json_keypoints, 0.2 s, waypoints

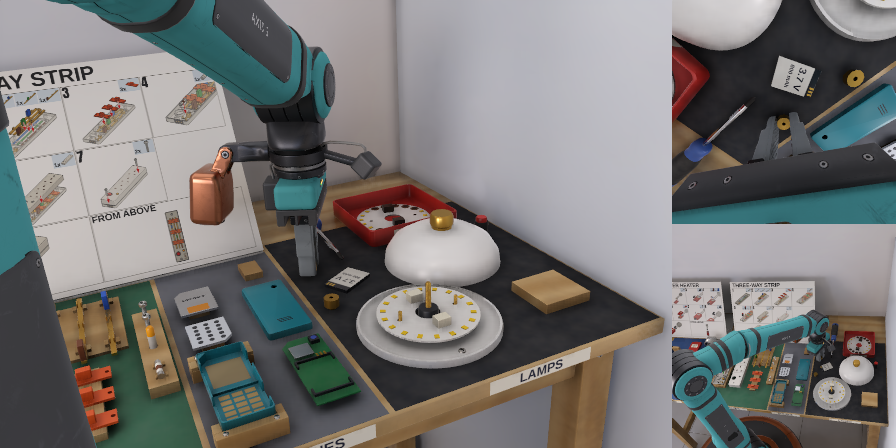R 514 199 16, 0 0 -100, -86 -52 0, 16. Camera -18 -269 369, 72 57 -39, 60 -80 -7
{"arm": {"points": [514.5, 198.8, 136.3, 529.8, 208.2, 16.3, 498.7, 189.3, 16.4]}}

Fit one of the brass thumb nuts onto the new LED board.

{"arm": {"points": [515.0, 198.6, 157.1, 523.2, 204.0, 37.1, 506.0, 193.0, 37.1]}}
